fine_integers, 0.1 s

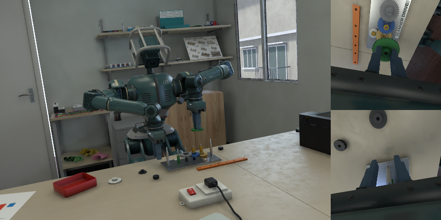R 501 -133 815, -1 0 -100, -100 -1 1, 34. L 497 72 916, 0 -1 -100, -100 0 0, 20. Base. Camera 1726 -459 1233, -94 29 -17, 31 94 -10
50137,-13302,81504,22303,-22027,-108,3397,49687,7195,91636,22215,-22188,101,1976,0,0,0

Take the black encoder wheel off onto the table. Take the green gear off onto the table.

50216,-9261,82404,22305,-22038,-139,3397,49319,12739,90105,22220,-22180,-1,1385,-6,-15,0
